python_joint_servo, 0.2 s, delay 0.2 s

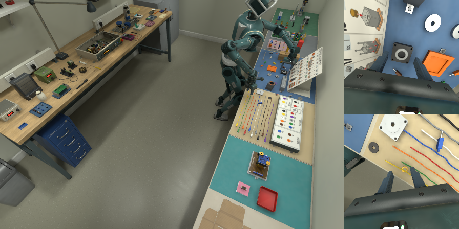R joints 70 137 -114 129 87 -43 -44, 109 -474 838, 17 11 -98, 50 -87 -1, 46. L joints 76 -1 -94 66 78 -80 -34, 476 -66 826, 1 0 -100, -98 22 -1, 69. Torso joints 391. Base. Camera -286 -1797 2003, -15 62 -77, 98 21 -3
right.servo_j([1.229, 2.397, -1.997, 2.259, 1.516, -0.756, -0.760])
right.gripper.move(0.046)
left.servo_j([1.319, -0.018, -1.648, 1.156, 1.363, -1.399, -0.589])
left.gripper.move(0.069)
torso.move(0.391)
base.move(0.000, 0.000, 0.000)

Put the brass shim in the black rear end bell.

right.servo_j([1.230, 2.394, -2.002, 2.257, 1.513, -0.753, -0.759])
left.servo_j([1.286, -0.035, -1.686, 1.107, 1.353, -1.347, -0.606])
torso.move(0.392)
